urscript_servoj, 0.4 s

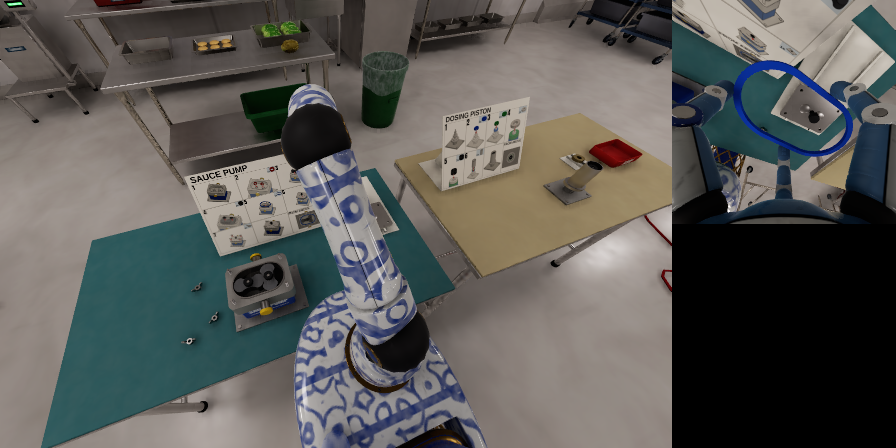R joints -17 39 -33 85 23 62 69, 583 -45 226, 1 -1 -100, 0 -100 1, 112, tips 0 -67 146, 56 32 146, -53 30 147. Torso joints 594. Base. Head -20 54. Camera 8 126 809, 55 -20 -81, -34 -94 0
servoj([-0.2993, 0.6857, -0.5810, 1.4811, 0.3978, 1.0839, 1.2122])
rq_move(53)
set_thumb([0.000, -0.067, 0.146])
set_index([0.056, 0.032, 0.146])
set_middle([-0.053, 0.030, 0.147])
set_torso([0.594])
set_base([0.000, 0.000, 0.0000])
set_head([-0.3513, 0.9509])

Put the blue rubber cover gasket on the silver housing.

servoj([-0.5430, 0.5293, -0.5941, 1.7735, 0.3479, 0.9471, 1.3791])
rq_move(57)
set_thumb([0.000, -0.066, 0.147])
set_index([0.054, 0.031, 0.147])
set_middle([-0.052, 0.030, 0.147])
